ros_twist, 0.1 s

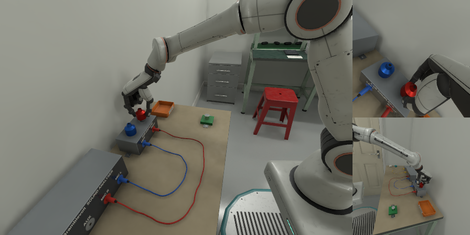R 695 -271 110, -1 -1 -100, 100 -2 -1, 20, tips 21 38 176, 21 97 178, 9 63 90, -14 59 80, -31 59 73. Base. Camera 473 321 521, 9 -80 -59, -100 -6 -6

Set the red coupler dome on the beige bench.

twist: {linear: {x: 0.000, y: 0.000, z: 0.000}, angular: {x: 0.00, y: 0.00, z: 1.06}}
gripper: {position: 0.005}
thumb: {thumb_x: 0.000, thumb_y: 0.000, thumb_z: 0.000}
index: {index_x: 0.000, index_y: 0.000, index_z: 0.000}
middle: {middle_x: 0.000, middle_y: 0.009, middle_z: -0.006}
ring: {ring_x: -0.002, ring_y: 0.014, ring_z: -0.007}
little: {little_x: 0.000, little_y: 0.000, little_z: 0.000}
cmd_vel: {linear: {x: 0.000, y: 0.000}, angular: {z: 0.00}}
